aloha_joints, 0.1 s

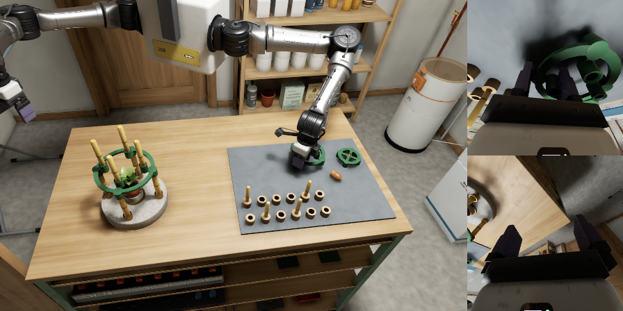R joints 100 35 -90 77 96 -97 42, 619 -234 281, 0 0 -100, 0 -100 0, 94. L joints 81 111 -107 118 81 -66 -95, 231 581 53, 0 0 -100, -97 23 0, 43. Torso joints 357. Base. Camera 1030 642 882, -63 -26 -73, -40 92 2
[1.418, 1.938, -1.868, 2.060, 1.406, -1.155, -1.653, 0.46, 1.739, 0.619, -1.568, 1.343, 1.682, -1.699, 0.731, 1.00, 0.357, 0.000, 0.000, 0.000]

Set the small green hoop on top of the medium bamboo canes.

[1.432, 1.874, -1.782, 2.123, 1.424, -1.255, -1.485, 0.35, 1.739, 0.619, -1.568, 1.342, 1.682, -1.699, 0.730, 1.00, 0.357, 0.000, 0.000, 0.000]
